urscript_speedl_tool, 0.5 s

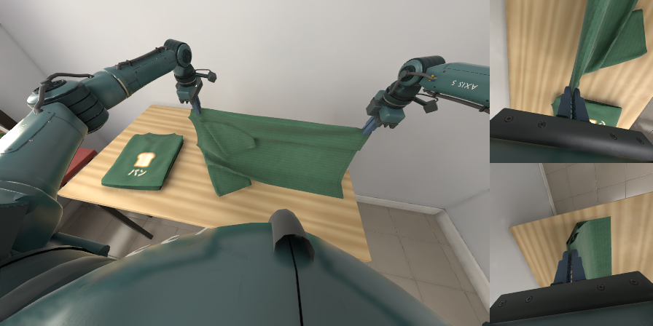R 425 363 454, 3 98 17, -20 18 -96, 4. L -187 364 584, 3 98 17, -18 17 -97, 4. Base. Head 12 50. Camera 627, 0 77 64, 100 0 0

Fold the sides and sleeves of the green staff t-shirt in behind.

speedl(in_tool([0.000, -0.012, 0.001, 0.05, 0.01, 0.00]), a=5) # right
rq_move(255) # right
speedl(in_tool([-0.001, -0.013, 0.003, 0.05, -0.01, 0.00]), a=5) # left
rq_move(255) # left
set_base([0.000, 0.000, 0.000])
set_head([0.00, 0.00])
